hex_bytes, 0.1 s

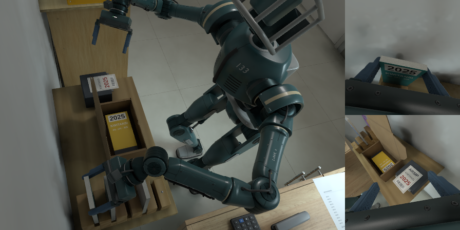R -111 813 806, -17 65 -74, -97 0 22, 110. L -94 794 231, -78 57 -27, -32 0 95, 89. Base. Camera 1036, 14 84 53, 99 -16 0

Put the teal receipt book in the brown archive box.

8008008008008008000008EC800763800800800422800800800
